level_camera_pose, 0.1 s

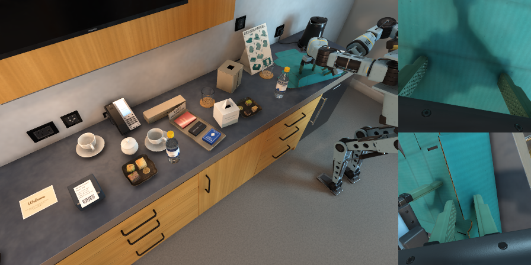R 864 1013 1401, -19 84 52, 29 55 -78, 26. L 783 1066 1488, 3 100 -8, 94 0 34, 100. Base. Camera 1082, 0 76 65, 100 0 0
R716753600481584552529555422026 L696767622503600492594500534100 B500500500

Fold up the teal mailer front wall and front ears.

R714757605480580557528560425026 L696768621505599491594499534100
